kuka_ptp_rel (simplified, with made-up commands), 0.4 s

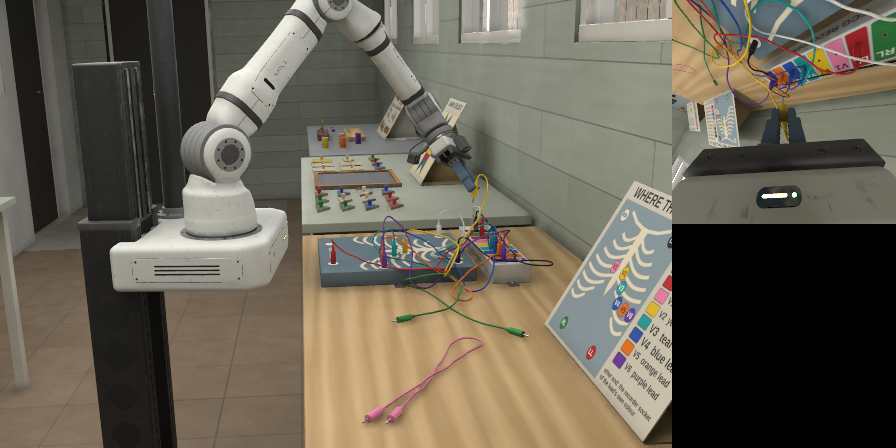R joints -40 38 101 -56 54 102, 587 241 989, 47 -48 -74, 45 85 -27, 10. Torso joints 542. Base. Camera 410 -1461 1312, -8 97 -23, 100 7 -3

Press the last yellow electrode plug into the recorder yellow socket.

PTP_REL {A1 0.03, A2 8.76, A3 -4.43, A4 -6.87, A5 -5.25, A6 21.80}
GRIP(0.3)
